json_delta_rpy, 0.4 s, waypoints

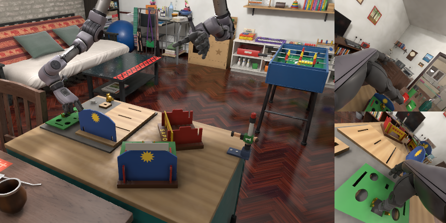R 389 -359 828, 0 0 -100, 25 97 0, 85, tips 15 -4 124, 25 97 126, 5 97 125, -11 40 66, -27 37 60. L 431 186 1213, 83 -52 -18, -55 -81 -21, 96, tips 15 12 123, 26 -105 124, 5 -106 125, -16 -106 122, -40 -102 103. Base. Camera 1401 332 1443, -87 -19 -46, -22 97 2

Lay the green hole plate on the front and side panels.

{"right": {"position": {"x": 1.9, "y": 0.6, "z": -19.8}, "rotation": {"roll": 0.0, "pitch": -0.1, "yaw": 0.0}, "grip": 0.88, "thumb": {"thumb_x": 0.1, "thumb_y": 0.0, "thumb_z": 0.0}, "index": {"index_x": 0.0, "index_y": 0.2, "index_z": 0.0}, "middle": {"middle_x": 0.0, "middle_y": 0.2, "middle_z": 0.0}, "ring": {"ring_x": 0.0, "ring_y": 0.0, "ring_z": 0.1}, "little": {"little_x": -0.3, "little_y": -0.1, "little_z": 0.1}}, "left": {"position": {"x": 0.3, "y": 0.3, "z": 0.2}, "thumb": {"thumb_x": 0.0, "thumb_y": -0.1, "thumb_z": 0.0}}, "base": {"forward": 0.0, "left": 0.1, "turn_left": 0.0}}
